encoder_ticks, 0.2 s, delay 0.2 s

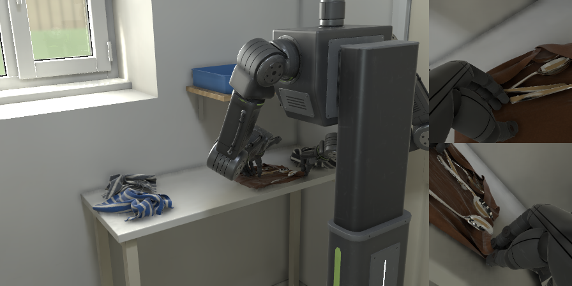R joints -25 33 -24 118 -32 -46 60, 365 -219 818, 29 -9 -95, 96 -5 29, 0, tips 13 34 106, 22 40 105, 7 43 107, -9 35 48, -18 35 43. L joints 22 9 -60 88 -3 -63 70, 463 -64 819, -1 -25 -97, -100 -2 1, 23, tips 12 -22 104, 18 -57 105, 4 -57 105, -11 -60 103, -24 -59 92. Torso joints 823. Base. Camera -828 902 1420, 82 -50 -29, -53 -85 -3
1764,2420,1771,3395,1686,1520,2729,0,13,34,106,22,40,105,7,43,107,-9,35,48,-18,35,43,2303,2148,1370,3048,2012,1328,2845,23,12,-22,104,18,-57,105,4,-57,105,-11,-60,103,-24,-59,92,823,0,0,2048

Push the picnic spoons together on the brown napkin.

1765,2421,1771,3396,1690,1520,2728,27,13,20,104,20,59,105,5,59,105,-9,34,54,-17,33,49,2305,2161,1372,3079,2022,1321,2832,23,12,-21,104,18,-57,105,4,-58,105,-11,-59,102,-24,-60,92,823,0,0,2048
